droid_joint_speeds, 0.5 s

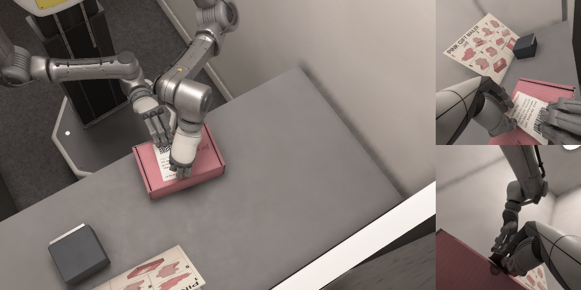R joints -5 4 -58 100 76 67 -89, 479 9 951, 89 -17 -42, 42 -7 91, 0, tips 17 43 133, 25 56 135, 6 54 135, -11 49 130. L joints 29 19 -46 107 29 -79 12, 556 6 965, -7 8 -99, -65 75 11, 21, tips 15 -32 134, 25 -69 136, 6 -69 135, -11 -70 132. Torso joints 908. Base. Camera 958 -236 2170, -29 27 -92, 59 80 5

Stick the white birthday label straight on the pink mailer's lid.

[0.00, 0.01, 0.00, -0.01, 0.00, 0.00, 0.02, 1.00, -0.004, -0.012, 0.006, 0.000, 0.008, 0.004, 0.000, 0.005, 0.002, 0.000, 0.000, 0.000, 0.00, 0.00, 0.00, 0.00, 0.00, 0.00, 0.00, 0.79, 0.000, 0.000, 0.000, 0.000, 0.000, 0.000, 0.000, 0.000, 0.000, 0.000, 0.000, 0.000, 0.000, 0.000, 0.000, 0.000]
